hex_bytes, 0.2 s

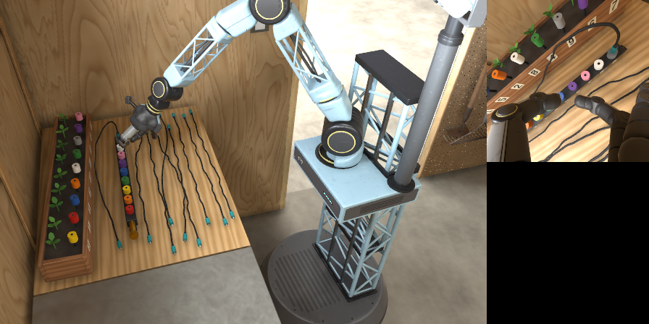R -405 1046 1296, -58 81 -3, 38 31 87, 21, tips 0 -23 158, 30 124 157, 0 21 160, -30 125 157. Base. Camera 2073, 1 66 75, 100 -2 0

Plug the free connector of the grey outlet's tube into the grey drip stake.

72B6E68368007398C7DC5800800800800800800800800800800800800800800800
